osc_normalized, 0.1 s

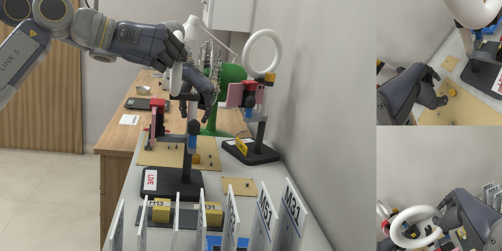R 582 29 331, 46 73 -50, 89 -41 22, 8, tips 15 31 124, 15 61 125, 7 45 63, -10 43 56, -22 42 51. L 600 234 142, -2 -6 -100, -96 27 0, 27, tips 15 -17 124, 15 -76 125, 6 -43 74, -10 -40 66, -21 -39 60. Camera 733 -658 453, -15 92 -35, 98 20 9

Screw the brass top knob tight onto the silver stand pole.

[0.000, 0.000, 0.000, 0.000, 0.000, 0.000, 1.00, 0.000, 0.000, 0.000, 0.000, 0.000, 0.000, 0.000, 0.000, 0.000, 0.000, 0.000, 0.000, 0.000, 0.000, 0.000, 0.023, 0.004, -0.138, -0.012, -0.004, -0.026, 0.43, 0.000, 0.000, 0.000, 0.000, 0.000, 0.000, 0.000, 0.000, 0.000, 0.000, 0.000, 0.000, 0.000, 0.000, 0.000]
